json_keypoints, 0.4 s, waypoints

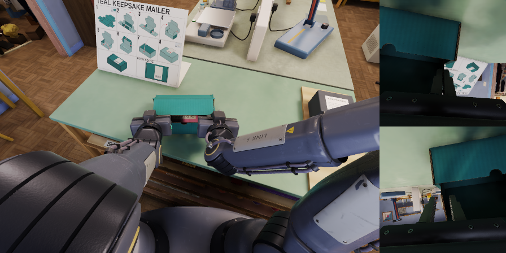R 434 -79 106, 91 -1 -42, 3 100 5, 28. L 443 112 100, 91 3 -42, -6 100 -7, 2. Base. Head 0 54. Camera 45 0 577, 58 0 -81, 0 -100 0
{"right": {"points": [325.2, -77.7, 156.4, 433.2, -102.5, 104.5, 434.8, -55.1, 107.1]}, "left": {"points": [334.0, 108.8, 150.8, 442.1, 123.1, 99.6, 443.5, 101.7, 101.1]}, "base": [0.0, 0.0, 0.000], "head": [0.000, 0.950]}

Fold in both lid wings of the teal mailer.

{"right": {"points": [303.6, -122.8, 174.6, 412.5, -146.7, 123.2, 407.6, -95.5, 115.4]}, "left": {"points": [332.8, 108.5, 151.0, 441.1, 122.1, 100.0, 442.4, 102.1, 101.4]}, "base": [-0.1, 0.1, 0.000]}
